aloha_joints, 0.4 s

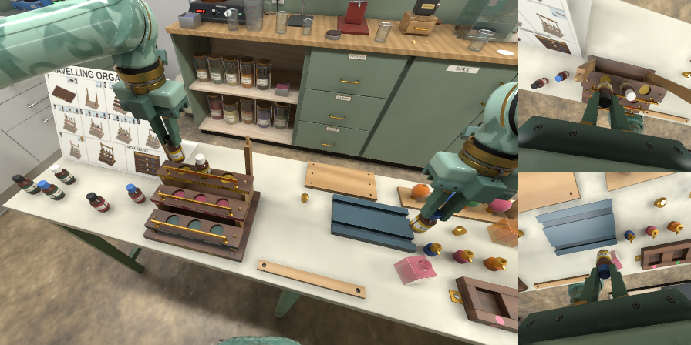R joints 56 71 -39 123 147 -140 115, 370 -344 164, -16 4 -99, -22 -98 -1, 19. L joints 108 40 -87 98 137 -119 86, 512 191 229, -1 0 -100, -23 -97 0, 19. Torso joints 269. Base. Head 0 50. Camera 172 0 520, 64 0 -77, 0 -100 0
[1.883, 0.699, -1.527, 1.718, 2.399, -2.083, 1.501, 0.18, 0.982, 1.239, -0.675, 2.149, 2.558, -2.448, 2.000, 0.18, 0.269, 0.000, 0.000, 0.000, 0.000, 0.871]

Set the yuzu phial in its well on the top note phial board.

[1.848, 0.699, -1.531, 1.730, 2.352, -2.060, 1.496, 0.01, 0.983, 1.239, -0.675, 2.149, 2.559, -2.449, 2.001, 0.00, 0.269, 0.000, 0.000, 0.000, 0.000, 0.871]
